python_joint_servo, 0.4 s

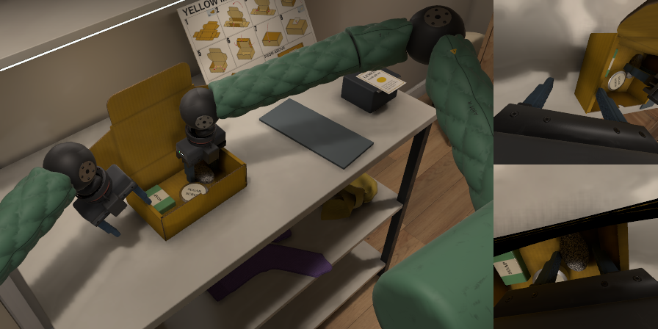R joints 112 28 -111 103 99 -72 63, 773 -21 19, 13 1 -99, 15 -99 1, 59. L joints 98 57 -89 116 105 -75 68, 697 190 72, 6 -37 -93, 14 -92 37, 81. Torso joints 440. Camera 2 328 841, 61 -38 -69, -55 -83 -3
right.servo_j([1.956, 0.495, -1.945, 1.803, 1.734, -1.260, 1.092])
right.gripper.move(0.059)
left.servo_j([1.714, 0.990, -1.545, 2.023, 1.841, -1.309, 1.179])
left.gripper.move(0.081)
torso.move(0.440)

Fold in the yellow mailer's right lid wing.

right.servo_j([1.995, 0.502, -1.914, 1.795, 1.776, -1.300, 1.073])
left.servo_j([1.715, 0.979, -1.560, 2.023, 1.822, -1.326, 1.192])
left.gripper.move(0.080)
